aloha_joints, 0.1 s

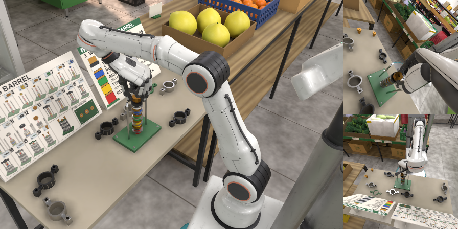R joints 9 25 74 -79 147 87, 536 -166 209, 0 0 -100, -92 -38 0, 14, tips 16 42 176, 21 91 178, 9 64 88, -14 61 80, -31 59 72. Torso joints 406. Base. Camera 73 635 959, 27 -69 -67, -91 -41 6
[0.162, 0.444, 1.293, -1.380, 2.559, 1.515, 0.11, 0.016, 0.042, 0.176, 0.021, 0.091, 0.178, 0.009, 0.064, 0.088, -0.014, 0.061, 0.080, -0.031, 0.059, 0.072, 0.406, 0.000, 0.000, 0.000]

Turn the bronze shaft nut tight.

[0.167, 0.449, 1.288, -1.380, 2.556, 1.515, 0.12, 0.019, 0.042, 0.176, 0.022, 0.093, 0.178, 0.009, 0.064, 0.089, -0.015, 0.061, 0.079, -0.030, 0.058, 0.073, 0.406, 0.000, 0.000, 0.000]
